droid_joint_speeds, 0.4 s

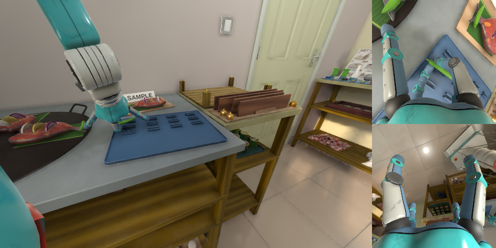R joints 66 98 -28 123 121 -110 -38, 301 -379 313, 0 0 -100, 0 100 0, 126, tips 0 -73 123, 72 0 123, 0 72 123, -72 0 123. L joints -64 144 24 135 -136 64 158, 307 471 28, 27 52 -81, 41 69 59, 6, tips 0 10 123, 85 0 118, 0 -10 122, -85 0 117. Torso joints 420. Base. Head 40 27. Camera 147 59 222, 68 57 -45, 64 -77 0

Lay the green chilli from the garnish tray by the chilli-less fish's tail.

[0.00, 0.00, 0.00, 0.00, 0.00, 0.00, 0.00, 0.00, 0.000, 0.000, 0.000, 0.000, 0.000, 0.000, 0.000, 0.000, 0.000, 0.000, 0.000, 0.000, -0.06, 0.03, -0.02, 0.00, -0.13, 0.00, -0.04, 1.00, 0.000, -0.003, 0.000, 0.000, 0.000, 0.000, 0.000, 0.000, 0.004, 0.004, 0.000, 0.001, 0.000, 0.000, 0.000, 0.000, 0.00, 0.00]
